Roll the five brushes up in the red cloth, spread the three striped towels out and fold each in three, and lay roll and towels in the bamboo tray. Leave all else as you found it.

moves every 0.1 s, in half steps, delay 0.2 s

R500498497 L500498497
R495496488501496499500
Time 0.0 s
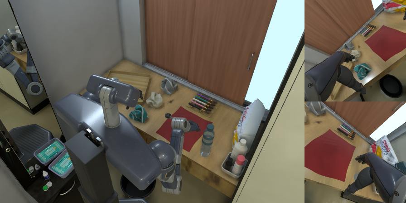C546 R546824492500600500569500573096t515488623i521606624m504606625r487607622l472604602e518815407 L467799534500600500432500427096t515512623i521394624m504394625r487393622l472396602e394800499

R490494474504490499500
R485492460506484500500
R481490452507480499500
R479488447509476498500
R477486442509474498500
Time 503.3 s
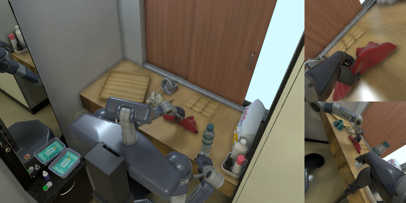C546 R556828436497598521489479597096t515488623i521605625m504606625r487607622l472604602e522837365 L538857546501600501430501429016t516469623i521437625m504438624r488440622l472438609e448827504

Lt500495499i500503499m500501500l500502500
Lt500493498i500504499m500502500
L497502500i500504499
Lt500496499m500501500
Lt500498500i500503500
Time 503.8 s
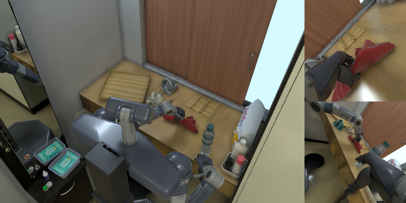C546 R556828436497598521489479597096t515488623i521605625m504606625r487607622l472604602e522837365 L538857546500600500430501429015t516469623i521438625m504439625r488441622l472440609e448827504

Lt500499500i500502500m500499500
Lt499500500
Ll501501500
Li500501500
Lt500499500
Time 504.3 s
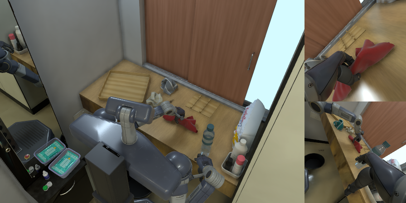C546 R556828436497598521489479597096t515488623i521605625m504606625r487607622l472604602e522837365 L538858546500600500430501429018t516471624i521438625m504438625r488441622l472440609e448828503

L499496499l500501500
L499490499
L500484500t500499500
L499482499
L499482499
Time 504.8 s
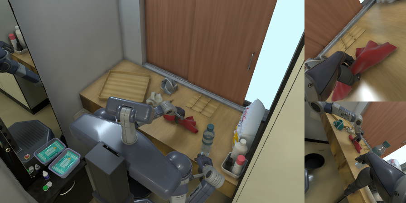C546 R556828436497598521489479597096t515488623i521605625m504606625r487607622l472604602e522837365 L538856546500600500430500429018t516471624i521438626m504438625r488441622l473441609e448827504

L497482500
L499482499
L499484499
L499484499
L499484499
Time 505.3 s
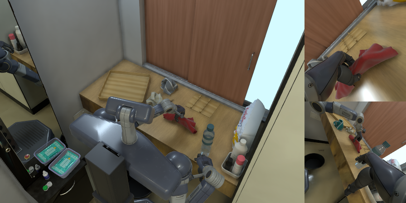C546 R556828436497598521489479597096t515488623i521605625m504606625r487607622l472604602e522837365 L538852546500600500430501429019t515472624i521438625m504438625r488442621l473442609e448826505

L499488499
hold
hold
hold
hold
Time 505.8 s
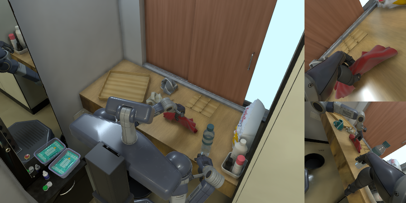C546 R556828436497598521489479597096t515488623i521605625m504606625r487607622l472604602e522837365 L538850546500600500430501429019t515472624i521438625m504438625r488442621l473442609e449826506

hold
hold
hold
hold
hold
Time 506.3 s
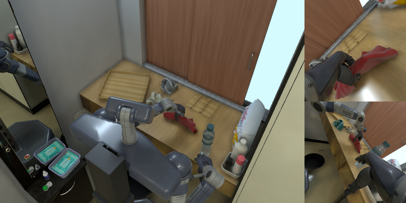C546 R556828436497598521489479597096t515488623i521605625m504606625r487607622l472604602e522837365 L538850546500600500430501429019t515472624i521438625m504438625r488442621l473442609e449826506

hold
hold
hold
L497490497
L495482494500502500500
